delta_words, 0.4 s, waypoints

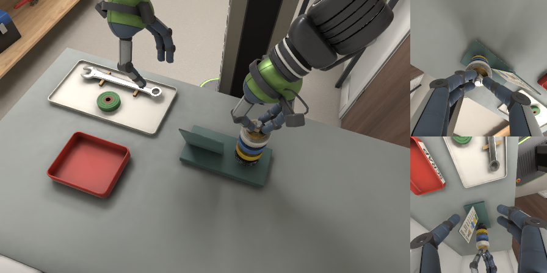R -82 413 417, 26 96 -14, 48 0 88, 66, tips 0 -42 145, 12 41 147, -12 41 147. L 123 432 300, 2 100 1, -97 2 -22, 10, tips 0 15 144, 12 -12 145, -12 -13 145. Base. Camera 596, 5 85 53, 100 -5 0

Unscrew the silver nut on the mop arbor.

R right 0 tipaway 0t500500500i500500500m500500500 L left 1 tipnear 1 ccw 26 tipleft 1 open 3t500502500i500498500m500497500 B500500500
